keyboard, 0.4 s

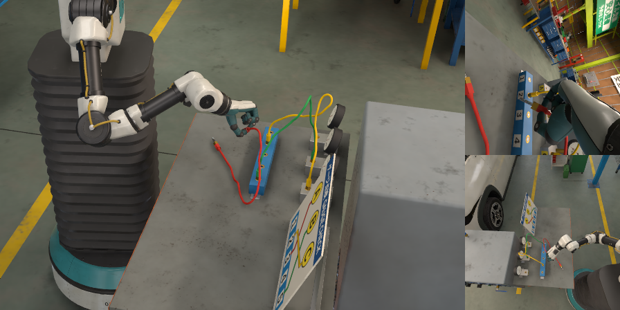R 84 1105 1577, 44 88 -17, 60 -15 78, 3, tips 18 33 106, 19 58 107, 6 45 63, -10 42 56, -22 42 51. Base. Camera 1214, 2 60 80, 100 -3 0

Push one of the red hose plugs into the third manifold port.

> d19 f1 s21 k9 q10 l8 x3
